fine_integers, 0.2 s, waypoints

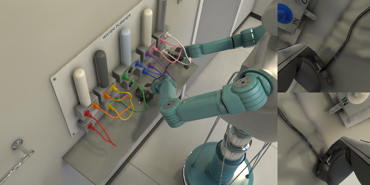R 528 -146 898, 13 -26 -96, 99 6 12, 0, tips 17 36 106, 19 56 108, 7 43 74. L 508 196 898, 7 27 -96, -100 -3 -8, 1, tips 17 -35 106, 18 -58 108, 6 -43 74. Base. Camera -45 963 2273, 35 -47 -81, -80 -60 0
52799,-14595,89815,19829,20624,-1344,0,1747,3634,10597,1857,5577,10795,666,4310,7409,50773,19594,89758,-20815,20084,2042,79,1733,-3479,10591,1840,-5771,10757,643,-4344,7395,0,0,0

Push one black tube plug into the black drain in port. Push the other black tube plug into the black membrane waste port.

52758,-14661,90022,19728,20458,-1130,0,1744,3324,10584,1957,5077,10795,659,4312,7350,50822,19597,90063,-20706,19895,1723,0,1833,-3979,10291,1940,-5171,10457,642,-4345,7105,-5,2,1
